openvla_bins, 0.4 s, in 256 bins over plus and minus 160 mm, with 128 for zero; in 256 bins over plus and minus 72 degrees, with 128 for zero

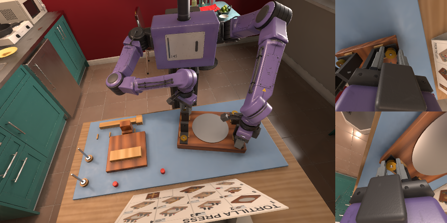R 94 -3 838, 9 65 76, 72 48 -50, 28. L 310 128 698, 9 65 75, -54 67 -51, 38. Base. Camera 709, -9 -65 -76

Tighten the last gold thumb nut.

128 128 128 128 128 128 0 128 128 129 128 128 128 0 128 128 128
